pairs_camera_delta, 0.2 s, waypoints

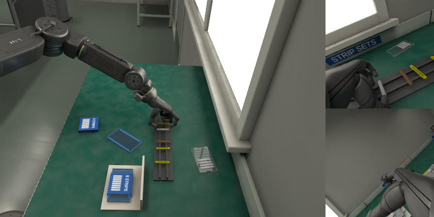R -435 219 183, 70 -32 64, 71 39 -58, 81, tips 13 -10 103, 18 89 104, 3 90 105, -11 90 102, -24 88 86. L 2 69 909, -2 95 30, -100 0 -9, 30, tips 13 -10 91, 13 -69 92, 5 -36 62, -8 -34 55, -18 -34 49. Base. Camera 630, 5 -79 -61

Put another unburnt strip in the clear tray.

R: position x=+0 y=+0 z=+0 rotation rx=+0.0 ry=+0.1 rz=+0.0 | L: position x=-1 y=+1 z=+2 rotation rx=+0.0 ry=+0.4 rz=+0.2 grip=-1 thumb thumb_x=-1 thumb_y=-1 thumb_z=+0 index index_x=+0 index_y=+0 index_z=+0 middle middle_x=+0 middle_y=+0 middle_z=-1 ring ring_x=+0 ring_y=+0 ring_z=+0 little little_x=+0 little_y=+0 little_z=+0 | base forward=+0 left=+0 turn_left=+0.0
